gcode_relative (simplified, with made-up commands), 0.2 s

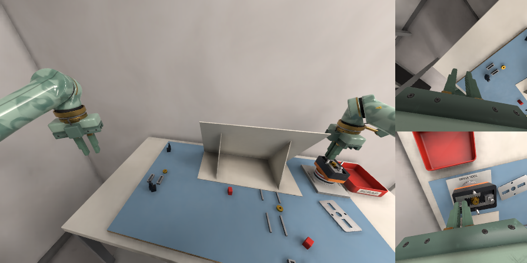R 513 -617 129, 0 -1 -100, -94 33 0, 6. L 576 298 209, 0 0 -100, 25 -97 0, 20. Base. Head -8 31. Camera 176 -13 497, 85 -12 -52, -14 -99 0

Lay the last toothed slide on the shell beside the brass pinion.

T1 G91 G1 X0.0 Y0.0 Z0.0 A0.0 B0.0 C0.0 S20.0
